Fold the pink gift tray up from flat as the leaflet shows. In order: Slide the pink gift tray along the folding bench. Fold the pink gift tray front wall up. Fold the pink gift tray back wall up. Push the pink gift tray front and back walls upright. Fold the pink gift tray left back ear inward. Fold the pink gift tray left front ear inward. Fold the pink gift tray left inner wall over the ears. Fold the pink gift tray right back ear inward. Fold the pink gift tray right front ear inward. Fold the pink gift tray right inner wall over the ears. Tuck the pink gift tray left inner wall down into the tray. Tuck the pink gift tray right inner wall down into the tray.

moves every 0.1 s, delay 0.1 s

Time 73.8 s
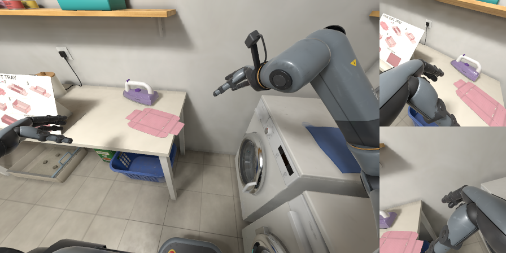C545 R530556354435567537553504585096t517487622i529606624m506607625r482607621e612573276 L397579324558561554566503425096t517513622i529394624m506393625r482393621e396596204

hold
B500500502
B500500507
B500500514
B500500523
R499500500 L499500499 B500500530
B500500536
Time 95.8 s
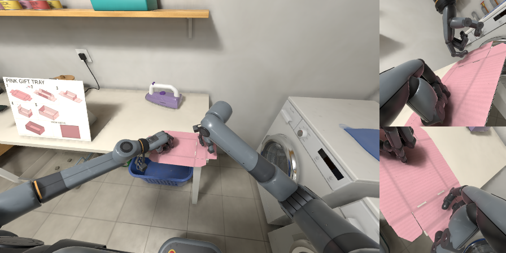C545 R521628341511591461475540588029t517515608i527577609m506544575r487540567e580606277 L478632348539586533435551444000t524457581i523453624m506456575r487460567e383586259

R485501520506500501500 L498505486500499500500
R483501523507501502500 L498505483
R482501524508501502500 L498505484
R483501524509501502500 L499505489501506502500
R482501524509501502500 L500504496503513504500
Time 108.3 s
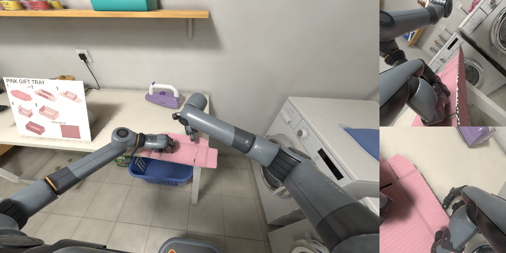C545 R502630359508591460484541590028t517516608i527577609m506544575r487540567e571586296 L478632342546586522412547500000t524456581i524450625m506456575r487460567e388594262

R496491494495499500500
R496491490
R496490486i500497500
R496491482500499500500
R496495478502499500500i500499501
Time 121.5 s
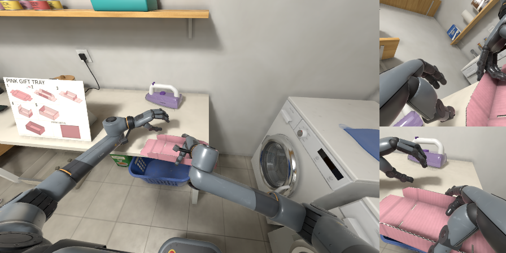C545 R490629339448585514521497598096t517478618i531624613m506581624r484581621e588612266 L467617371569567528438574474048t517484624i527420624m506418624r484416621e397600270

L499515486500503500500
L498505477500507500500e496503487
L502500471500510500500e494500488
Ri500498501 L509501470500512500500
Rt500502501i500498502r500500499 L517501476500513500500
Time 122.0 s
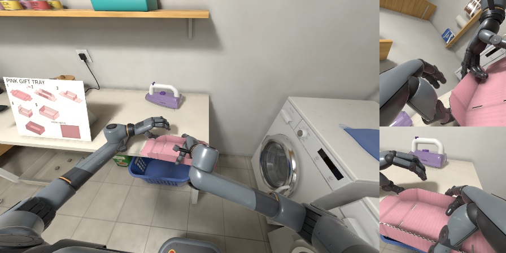C545 R490629339448585514521497598096t517478618i531623614m506581624r484581621e588612266 L468622361571567523436574480056t517490624i527417625m506417625r484416621e397603265

Ri500497502 L525501483499513500500
Rt500503501i500497502 L526500493499512500500
Rt500502501i500496502r500499501 L523500501500510500500
Rr500499502 L517500506500508500500
L510499507500506500500
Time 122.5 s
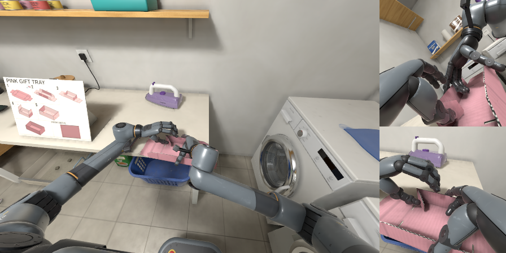C545 R490629338448585513521497598096t517480619i531622615m506581624r484581620e588612265 L479622353574567507433574494057t517491624i527417625m506417625r484416621e399602271

Rr500500501 L500493498500504500500
Rr500501500 L491486487499502500500
Rm500501501r500502500 L483480479499503500500
Rr500503500 L477478476500504500500
L471482474500505500500
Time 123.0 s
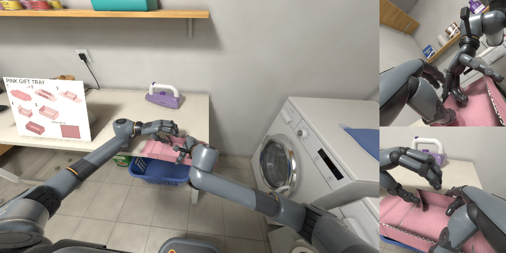C545 R490629339449585514521497598096t517480619i531621615m506581625r484581621e588612266 L478617349574567501433574499057t517491624i527417625m506417625r484416621e397599271

L467488471500506499500
Rm500499499 L466495469500507499500
L469501468499507500500
L478512472499505500500
L488522478e498505482
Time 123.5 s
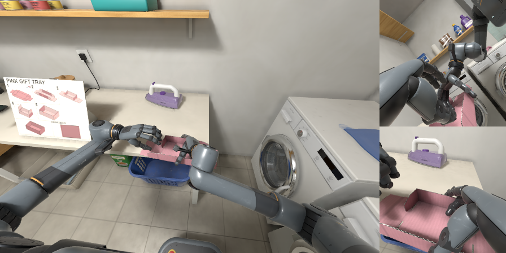C545 R490629338448585514521497598096t517480619i531621615m506581625r484582620e588612266 L461611332574567493433574507057t517491624i527417625m506417625r484416621e386592258

Re501499502 L499526490500502500500
L506524503500502500500
L509515516499503500500
L510506524499506500500
L514501526500508500500
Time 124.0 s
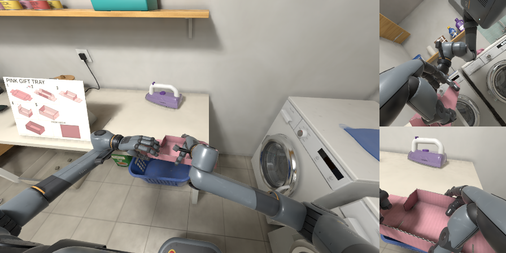C545 R490629338448585514521497598096t517480619i531621615m506580624r484582620e588611266 L460622329574567490434575509057t517491624i527417625m506417625r484416621e389596258

L520500524500509500500
L526500515500510501500
L529500505500510501500
L525500495500509500500
L519500490501508500500t499499500
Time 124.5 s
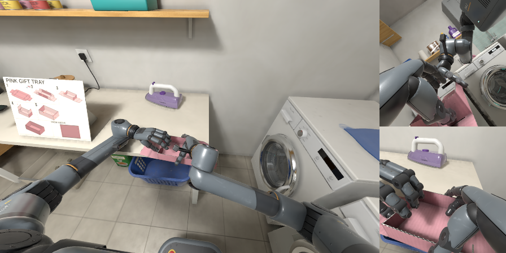C545 R490629338448585514521497598096t517480619i531621615m506580624r484582620e588611266 L471622338571567477437575520057t517491624i527417625m506417625r484416621e399598276

L512500487501506500500
L506499490500504500500
R500505498498499500500 L499495502499500500500
R500506496 L492489515499496500500
R501506496499498500500 L482482519500490500500
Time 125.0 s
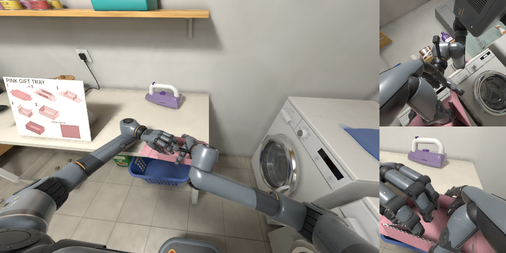C545 R490629338448585513520497598096t517480619i531621615m506581624r484583620e588611266 L477621334568567471439574526057t516490624i527417625m506417625r484416621e401598278

R501506495499498500500r500498500 L477478515500486500500
R501505495498499500500r500496501 L483484507500489500500
R500505497r501494501
Rr501492501
Rr501491501
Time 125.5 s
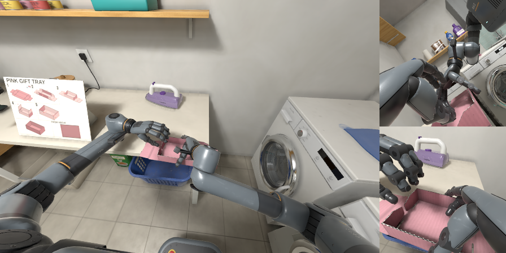C545 R491629337449585512518497598096t517480619i531621615m506581624r484583621e590611266 L469613340572567482435574516057t516490624i527417625m506417625r484416621e395595274

Rr501491500
R499506497498500501500
Ri500498501r500501499
R500506499i500497502r500504498 L491503496500496500500t500495500i500505500m500506500r500506500
R500506500m500501501r499506498 L474508488500487500500t500489500i499511500m500511500r501511500
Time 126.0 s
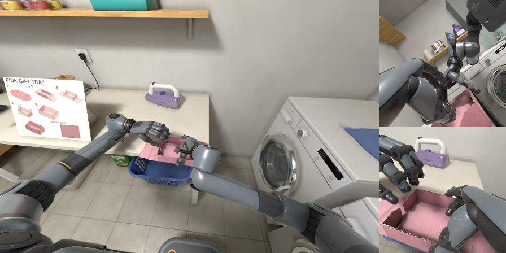C545 R490629337448585512518497598096t517480619i531620616m506581624r485579621e589610266 L469613340572567482435574516057t516490624i527417625m506417625r484416621e395595274

Rr499507499 L463513482500481500500t500489500i499512500m500512500r501512500
R500505500r499507501 L463515481500480500500t501497500i500502500m500501500r501506500
Rr500502502 L468518484500481500500t501486498i499507499m500504499r500504500e488500447
Rm500500499r500497502 L471522486500482500500t500498500i500502500m500502500
L478524490500485500500t500493498i499507499m500505499
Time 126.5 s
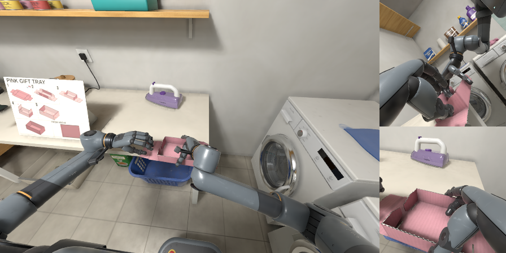C545 R491629337448585512518497598096t517480619i531621615m506581625r484585620e590611266 L453620333574567506433574495037t517479624i526426625m506426625r485428621e385594249

Rm500500499r501494501 L488525495500489500500t501484495i499511497m500507498
Rr501493501 L496524500500493500500t500502500i500499500m500500501
Rm500501500r501491500 L500521502499496500500m500498501
Rm500502500r501490500 L503516506500498500500
R499506499i500498501m500503500r501490499 L506510510500499500500
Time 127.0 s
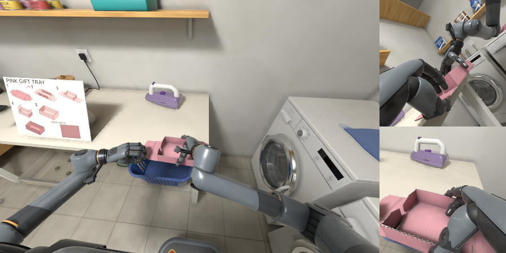C545 R491629337448585512518497598096t517480619i531620616m506580624r484582621e589611266 L447632330572567519435574483024t517472622i525432624m506431625r485429621e387597237

L507504513
L507500514
L505494511
Rm500498501r499512500 L503487505
Rm500496501r499513501 L502481502
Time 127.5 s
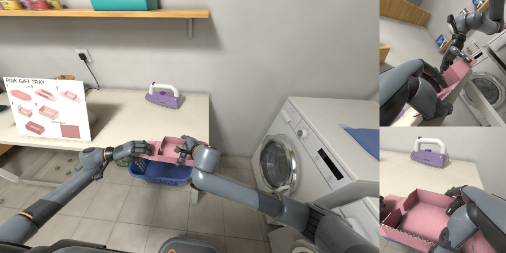C545 R491629337448585512518497598096t517480619i531621615m506583624r485574621e589611265 L450634336572567520436574482031t517477623i526430625m506429625r485429621e388600243

Rm500495501r499514501 L503478501500501500500
Rm500496500r499513500 L506476501500502500500
Rm500499500r499513500 L509475502500504500500t500500501
Rm500502500r499511500 L514475501500506500500
L519477500500509501500
